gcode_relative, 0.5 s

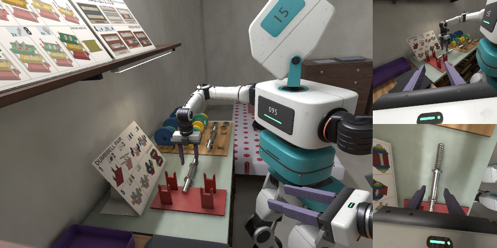R 423 -256 87, 0 0 -100, -87 49 0, 60. L 325 285 285, 36 -88 -30, -93 -38 0, 64. Base. Camera 638 640 695, -22 -89 -40, -96 28 -10

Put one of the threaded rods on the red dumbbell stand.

T1 G91 G1 X-0.6 Y-0.4 Z-61.1 A-0.1 B-0.1 C0.0 S60.4
